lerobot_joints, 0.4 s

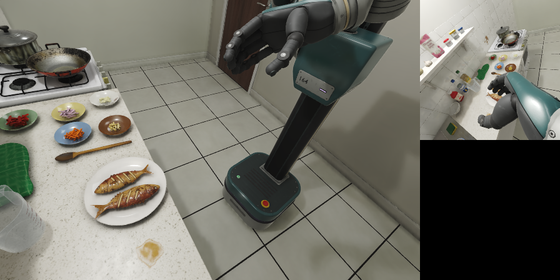R joints 139 4 -108 94 -96 98 10, 560 66 655, 84 18 -50, 9 -97 -20, 61, tips 15 8 124, 21 84 126, 4 85 125, -12 85 122, -27 92 108. Torso joints 551. Camera 809 250 783, -51 -49 -71, -77 62 12
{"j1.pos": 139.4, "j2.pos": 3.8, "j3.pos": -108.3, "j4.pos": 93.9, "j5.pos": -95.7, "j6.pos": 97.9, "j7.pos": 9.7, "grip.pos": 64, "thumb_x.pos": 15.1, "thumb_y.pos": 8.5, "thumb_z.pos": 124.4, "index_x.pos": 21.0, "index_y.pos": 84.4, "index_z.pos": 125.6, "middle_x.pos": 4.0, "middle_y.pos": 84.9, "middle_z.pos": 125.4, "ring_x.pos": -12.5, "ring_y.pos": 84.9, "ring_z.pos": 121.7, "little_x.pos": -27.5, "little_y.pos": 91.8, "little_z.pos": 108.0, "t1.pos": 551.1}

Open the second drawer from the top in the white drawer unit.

{"j1.pos": 138.1, "j2.pos": 14.9, "j3.pos": -104.5, "j4.pos": 95.2, "j5.pos": -88.8, "j6.pos": 95.3, "j7.pos": -9.7, "grip.pos": 40, "thumb_x.pos": 15.0, "thumb_y.pos": 17.9, "thumb_z.pos": 124.4, "index_x.pos": 21.0, "index_y.pos": 71.5, "index_z.pos": 125.6, "middle_x.pos": 4.0, "middle_y.pos": 72.6, "middle_z.pos": 125.4, "ring_x.pos": -12.5, "ring_y.pos": 72.6, "ring_z.pos": 121.8, "little_x.pos": -27.7, "little_y.pos": 77.1, "little_z.pos": 109.5, "t1.pos": 551.1}
